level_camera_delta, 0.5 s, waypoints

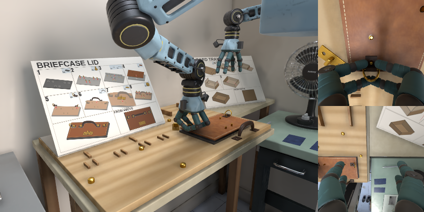R 318 96 994, -1 100 -1, 74 1 67, 112, tips 19 -66 131, 19 66 131, -19 66 131, -19 -66 131. L 109 286 717, 1 100 0, 66 0 -75, 11, tips 19 14 108, 19 -13 109, -19 -5 107, -19 4 107. Base. Camera 314, 0 26 97, 100 1 0

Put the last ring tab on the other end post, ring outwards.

R500500500500500500500t500499500m500500500r500500500 L500498500500500500513t500508500i500492500m500488501r500512501 B500500500
